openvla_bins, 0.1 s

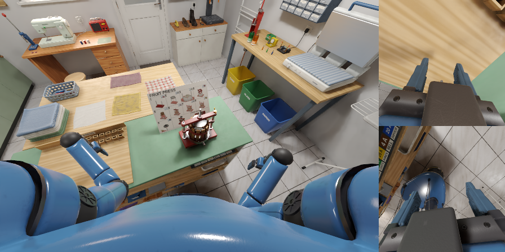R 402 258 735, 0 56 83, 94 29 -19, 94. L -536 188 764, 2 55 83, 74 -57 36, 54. Base. Camera 1672, 0 -56 -83

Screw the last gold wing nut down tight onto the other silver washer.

128 128 128 128 128 128 255 125 132 126 129 125 124 145 128 128 128
